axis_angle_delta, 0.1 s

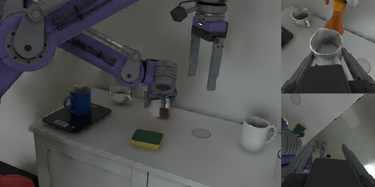R 559 -151 318, 0 0 -100, 0 -100 0, 80. L 586 149 106, 24 67 -70, 97 -21 12, 75. Camera 185 -756 577, 32 86 -40, 94 -33 5

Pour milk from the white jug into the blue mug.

right position: 0.0 0.0 0.0; rotation: -0.45 -0.89 -0.03 0.1
left position: -5.2 1.7 1.0; rotation: -0.32 0.01 0.95 7.9; gripper: 6.5
